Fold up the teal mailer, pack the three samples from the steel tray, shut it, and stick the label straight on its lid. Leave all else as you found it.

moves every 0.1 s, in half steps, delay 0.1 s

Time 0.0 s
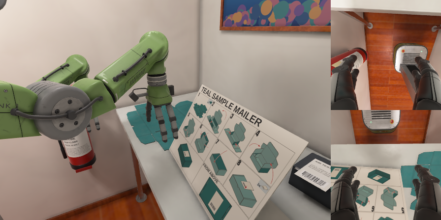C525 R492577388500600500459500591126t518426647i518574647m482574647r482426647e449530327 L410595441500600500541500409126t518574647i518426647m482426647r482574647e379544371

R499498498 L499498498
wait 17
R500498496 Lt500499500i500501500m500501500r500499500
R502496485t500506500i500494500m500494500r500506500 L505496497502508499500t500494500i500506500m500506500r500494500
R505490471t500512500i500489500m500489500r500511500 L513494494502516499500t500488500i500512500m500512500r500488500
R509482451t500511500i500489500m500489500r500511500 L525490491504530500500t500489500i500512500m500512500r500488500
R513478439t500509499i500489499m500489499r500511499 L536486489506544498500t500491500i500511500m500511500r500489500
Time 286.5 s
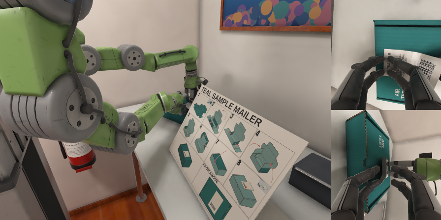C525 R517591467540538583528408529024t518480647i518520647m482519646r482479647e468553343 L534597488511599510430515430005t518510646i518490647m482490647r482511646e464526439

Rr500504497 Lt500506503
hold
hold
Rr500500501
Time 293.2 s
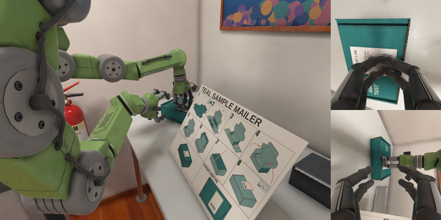C525 R492578434541539583528409529059t518463647i518538647m482538647r482462647e459552306 L519598473511599511430516430000t518506645i518490647m482490646r482507645e447533426

L496524498t501511503i500497500m500497500r500509503
L496514498t501519503i500490500m500490500r500516503
L498498499t500527503i500482500m500482500r500525503
L499468506t500534502i500480500m500479500r500533502
L491442516t500535499i500481500m500481500r500535499
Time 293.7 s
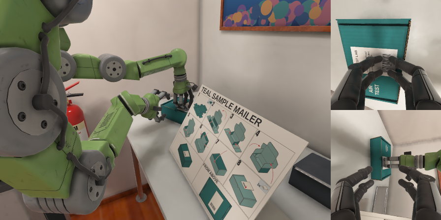C525 R492578434541539583528409529059t518463647i518538647m482538647r482462647e459552306 L519597474510599510430515430020t519518645i518482646m482482646r482516646e447532426

L467440539t500513499i500489500m500489500r500515499
L437458557t500497500r500500499
L425470567t500489501r500492500
L424472568t500491500r500493500
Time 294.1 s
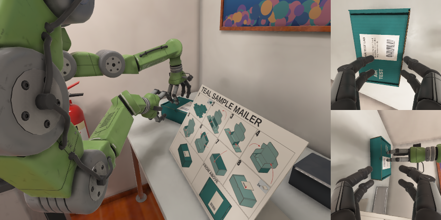C525 R492578434540539583528409529059t518463647i518538647m482538647r482462647e459552306 L512587482510599510430514430063t519544646i518465646m482465646r482543646e445528428

L426474569t500496500
L427474568r500498500
L433474561
L439478554
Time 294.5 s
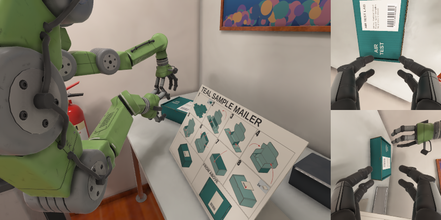C525 R492578435540539583528409529059t518463647i518538647m482538647r482462647e459552306 L496581497511599510430514430055t519536646i518465646m482465646r482537646e439527433

L454484539
L472488523
L486494509
hold
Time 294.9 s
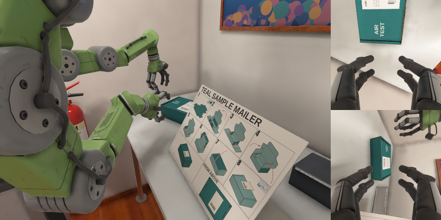C525 R492578435540539583528409529059t518463647i518538647m482538647r482462647e459552306 L487578506510599510430514430055t519536646i518465646m482465646r482536646e437525436

hold
hold
L499498497
hold
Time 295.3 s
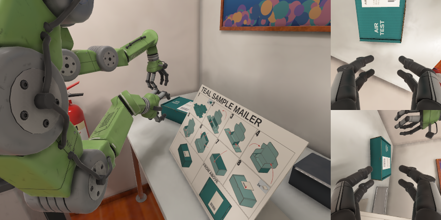C525 R492578435540539583528409529059t518463647i518538647m482538647r482462647e459552306 L486578506510599510430514430055t519536646i518465646m482465646r482536646e437525436

L500498496
hold
L500498496
hold
hold
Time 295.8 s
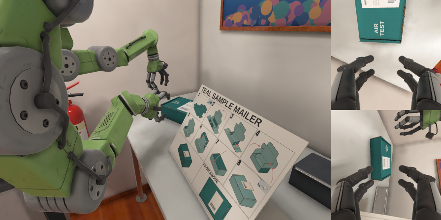C525 R492578435540539583528409529059t518463647i518538647m482538647r482462647e459552306 L486578506510599510430514430055t519536646i518465646m482465646r482536646e437525436

hold
hold
hold
hold
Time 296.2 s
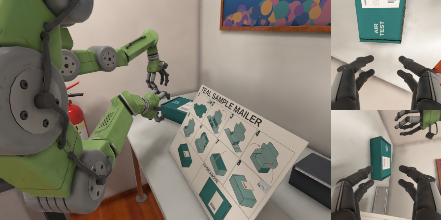C525 R492578435540539583528409529059t518463647i518538647m482538647r482462647e459552306 L486578506510599510430514430055t519536646i518465646m482465646r482536646e437525436

hold
hold
